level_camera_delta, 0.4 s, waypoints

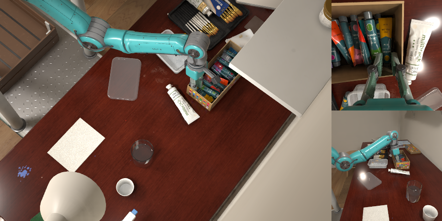R 167 1640 721, 7 97 -23, -67 -12 -74, 18. Camera 1692, 3 93 35, 100 -3 0

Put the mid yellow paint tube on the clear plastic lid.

R500489501500500500490
